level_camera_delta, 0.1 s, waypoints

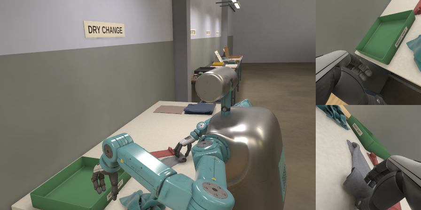R 113 715 1387, -30 95 -11, -88 -32 -35, 33, tips 15 22 124, 21 70 125, 4 69 126. L -187 479 700, 1 100 0, 73 -1 -68, 50, tips 15 -15 125, 21 -79 125, 4 -79 125. Base. Camera 1539, -1 26 96, 100 5 0

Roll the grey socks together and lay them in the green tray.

R500500500500499498493t500503500i500496500m500495500 L501500500500500500499t500501499i500500500m500500500 B500500500
